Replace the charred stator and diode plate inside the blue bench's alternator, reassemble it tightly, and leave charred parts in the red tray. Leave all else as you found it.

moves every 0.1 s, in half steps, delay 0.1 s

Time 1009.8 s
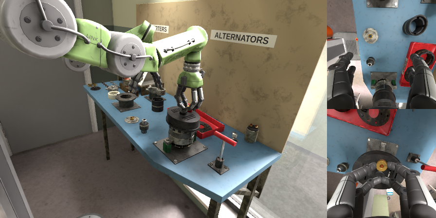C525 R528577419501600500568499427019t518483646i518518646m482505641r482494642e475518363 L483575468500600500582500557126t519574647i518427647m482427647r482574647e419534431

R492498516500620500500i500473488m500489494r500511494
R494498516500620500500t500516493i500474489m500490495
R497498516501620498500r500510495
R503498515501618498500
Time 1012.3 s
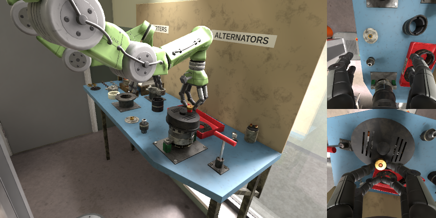C525 R534577426500600500426500567025t516479647i518520647m482508642r482491643e481523370 L483575468500600500582500557126t519574647i518427647m482427647r482574647e419534431

R500498497500500500500m500517504r500484503
Rt501496500m500514503r500487502
Rm500508502r500493502
Rr500496501
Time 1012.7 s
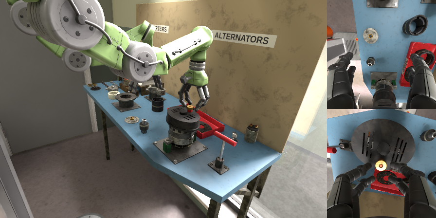C525 R534577425500600500426500567042t518470646i518528647m482525646r482475646e481523370 L483575468500600500582500557126t519574647i518427647m482427647r482574647e419534431

Rm500502501
Rt501501500m500502500
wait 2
Rt500504500i500494500m500493500r500506500
Rt500510500i500489500m500488500r500511500
Rt500511500i500488500m500488500r500512500
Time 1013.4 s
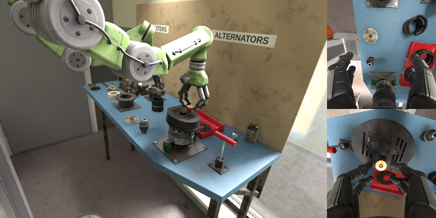C525 R534577425500600500426500567036t519474646i518526647m482526647r482474647e481523370 L483575468500600500582500557126t519574647i518427647m482427647r482574647e419534431

Rt500502500i500495499m500495499r500505499
Rt500513495i500479492m500480492r500520492
Rt500526487i500463479m500465480r500535480
Rt500534481i500454468m500458470r500542470
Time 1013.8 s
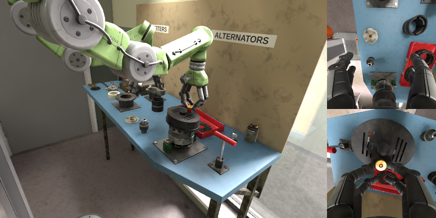C525 R534577425500600500426500567020t519481646i518517646m482510643r482490643e481523370 L483575468500600500582500557126t519574647i518427647m482427647r482574647e419534431

Rm500469477r500531477
R498496496500512500500i500455470m500469479r500531479
R501496493500534500500t500531483i500456471m500470480r500530480
R503496490500562500500i500457472r500529481
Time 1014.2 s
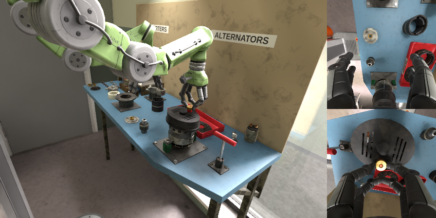C525 R534577425500600500430500571018t518482645i518516646m482505641r482495641e481523369 L483575468500600500582500557126t519574647i518427647m482427647r482574647e419534431

R504496485500584500500t500530484i500458473m500471481
R503496484500588500500t501529485i500459474m500472482r500528482
R502496486500578500500i500460475m500473482r500527482
R499496489500554500500t502528486i500460476m500474483r500526483
